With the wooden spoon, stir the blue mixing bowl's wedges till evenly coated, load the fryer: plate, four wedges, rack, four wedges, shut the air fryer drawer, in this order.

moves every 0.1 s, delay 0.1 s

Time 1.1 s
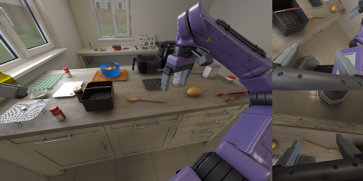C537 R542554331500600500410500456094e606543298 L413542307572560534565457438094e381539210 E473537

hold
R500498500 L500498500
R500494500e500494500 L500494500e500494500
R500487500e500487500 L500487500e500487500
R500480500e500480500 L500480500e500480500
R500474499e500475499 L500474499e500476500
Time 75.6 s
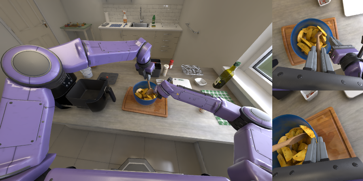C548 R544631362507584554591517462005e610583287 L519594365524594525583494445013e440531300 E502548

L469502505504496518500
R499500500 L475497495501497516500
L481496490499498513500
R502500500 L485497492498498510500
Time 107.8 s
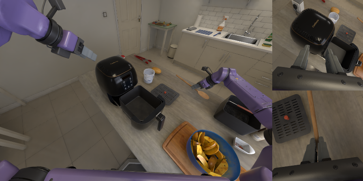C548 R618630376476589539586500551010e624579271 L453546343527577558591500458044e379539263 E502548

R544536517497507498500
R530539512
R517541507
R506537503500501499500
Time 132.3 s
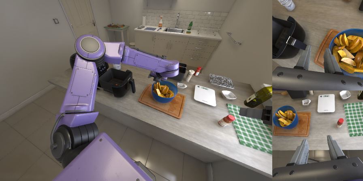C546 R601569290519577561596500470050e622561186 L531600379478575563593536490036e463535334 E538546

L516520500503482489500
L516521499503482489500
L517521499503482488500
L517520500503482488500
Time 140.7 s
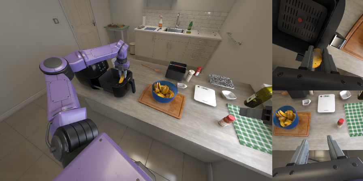C546 R601569290519577562596500471050e622561186 L472608395495600495598504480024e421552334 E538546

L468537508486496499500
L482549505
L493557502
L499560501
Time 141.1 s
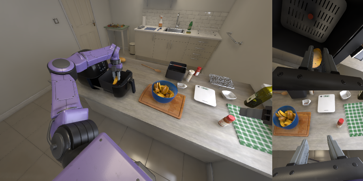C546 R601569290519577561596500471050e622561186 L462622398497598479599500484024e424557337 E538546

L500555500
L500546500
L501536500
L501528500500500500497
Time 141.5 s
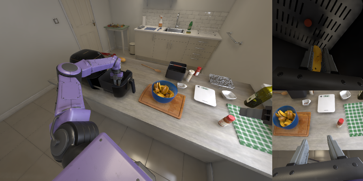C546 R601569290519577561596500471050e622561186 L462642398497598479599500484024e426563339 E538546

L501519500
L501510500
hold
hold
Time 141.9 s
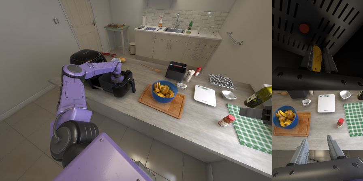C546 R601569290519577562596500471050e622561186 L462647398496598479599500484024e427564340 E538546

hold
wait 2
L500502499500500499514
hold
L500502500
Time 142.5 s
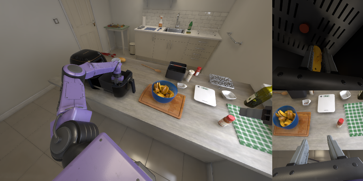C546 R601569290519577561596500471050e622561186 L462647398497598479599500484038e427565340 E538546

hold
hold
hold
L500492500
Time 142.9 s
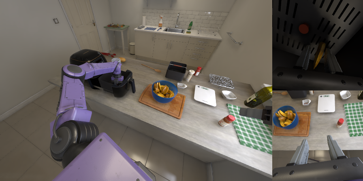C546 R601569290519577561596500471050e622561186 L462647398497598479599499484038e427565340 E538546

L500480500
L500465500
L500451499
L500441499
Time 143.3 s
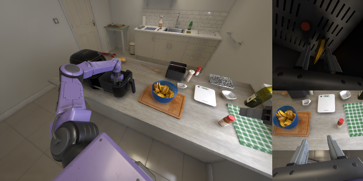C546 R601569290519577561596500471050e622561186 L462639398497598480599499483038e425561338 E538546

L500436499500500501500
L505438498502501501500
L515443495506502502500
L528454492510504504500
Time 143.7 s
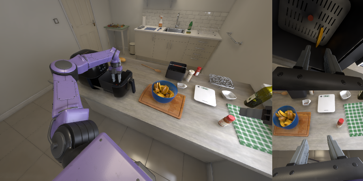C546 R601569290519577561596500471050e622561186 L464615397497598483598500483038e422554335 E538546

L539469488515506505500
L547481487518507506500
L551487486519507506500
L551489486520506506500
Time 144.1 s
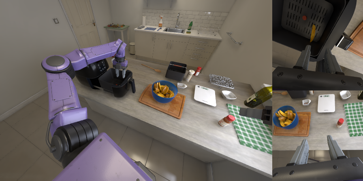C546 R601569290519577561596500471050e622561186 L477607394490600501597510477038e423549334 E538546

L551489486520507505500
L551488486520507505500
L552488486519507505500
L552488485519507505500
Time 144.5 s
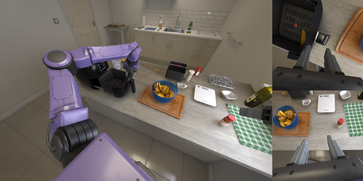C546 R601569290519577561596500470050e622561186 L495602388484595526594523473038e431543335 E538546

L552488485519507505500e536483503
L552487485520507505500
L551487485519507505500
L547488487518507505500
